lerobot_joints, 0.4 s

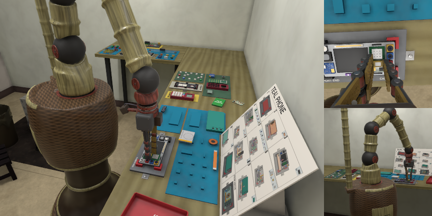R joints 72 7 42 101 2 29 -31, 186 -452 42, 2 -2 -100, -67 -74 0, 19. Torso joints 209. Camera -65 -991 577, 42 75 -51, 88 -48 2
{"j1.pos": 71.6, "j2.pos": 7.1, "j3.pos": 41.5, "j4.pos": 100.9, "j5.pos": 2.0, "j6.pos": 29.0, "j7.pos": -31.0, "grip.pos": 15, "t1.pos": 209.5}

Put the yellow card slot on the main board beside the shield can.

{"j1.pos": 71.6, "j2.pos": 7.2, "j3.pos": 41.5, "j4.pos": 100.7, "j5.pos": 2.1, "j6.pos": 29.3, "j7.pos": -31.2, "grip.pos": 26, "t1.pos": 209.4}
